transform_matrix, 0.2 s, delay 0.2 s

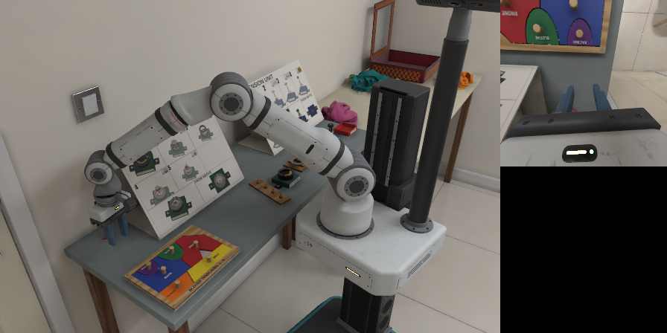R 583 -384 86, 1 1 -100, 95 31 1, 36. Base. Camera 906 549 844, -57 -64 -51, -74 67 -3
matrix: -0.309 0.951 0.007 0.583 0.951 0.309 0.006 -0.384 0.003 0.009 -1.000 0.086; gripper: 0.036
base: 0.000 0.000 0.000

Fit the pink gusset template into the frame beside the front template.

matrix: -0.551 0.834 0.012 0.576 0.834 0.551 -0.003 -0.482 -0.009 0.008 -1.000 0.078
